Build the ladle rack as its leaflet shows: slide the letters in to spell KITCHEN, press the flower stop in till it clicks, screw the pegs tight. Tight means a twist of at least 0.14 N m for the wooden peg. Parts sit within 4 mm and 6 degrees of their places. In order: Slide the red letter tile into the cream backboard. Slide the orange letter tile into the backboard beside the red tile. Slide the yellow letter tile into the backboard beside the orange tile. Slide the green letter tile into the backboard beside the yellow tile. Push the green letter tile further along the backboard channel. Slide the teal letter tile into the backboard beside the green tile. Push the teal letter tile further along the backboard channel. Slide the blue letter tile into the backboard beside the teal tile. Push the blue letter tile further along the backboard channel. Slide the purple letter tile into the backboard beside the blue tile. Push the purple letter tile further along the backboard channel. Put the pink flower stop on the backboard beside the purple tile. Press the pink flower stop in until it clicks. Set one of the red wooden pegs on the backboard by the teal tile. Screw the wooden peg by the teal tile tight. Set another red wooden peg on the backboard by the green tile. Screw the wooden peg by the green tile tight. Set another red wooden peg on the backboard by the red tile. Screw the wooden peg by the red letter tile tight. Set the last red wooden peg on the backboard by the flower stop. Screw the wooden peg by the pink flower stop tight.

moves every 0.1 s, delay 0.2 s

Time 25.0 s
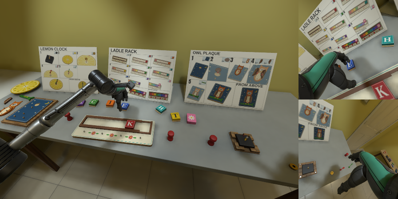C539 R620554292500600500584500554096t515488623i521606624m504606625r487607622l472604602e628532202 L462601366501600500488500401062t515492625i524414625m507415625r490460566l478461559e404572278 E511532

L458501531500498500500
L459503530500498500500
L463507527501498500500
L469511523501498500500
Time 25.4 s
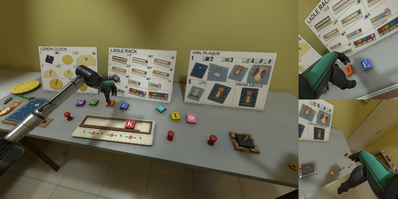C539 R620554292500600500584500554096t515488623i521606624m504606625r487607622l472604602e628532202 L445602379501600499490499400062t515492625i524414625m507415625r490460566l478461559e404569280 E511532

L480515515
L490516508
L497512502
hold
